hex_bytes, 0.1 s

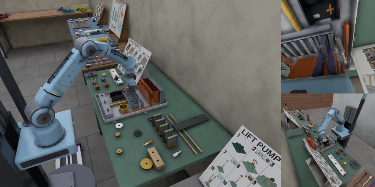R -97 698 1100, 1 100 1, -38 0 92, 9. Base. Camera 772, -2 57 82, 100 3 0

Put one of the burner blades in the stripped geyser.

8008017C1800800800AB4800800800
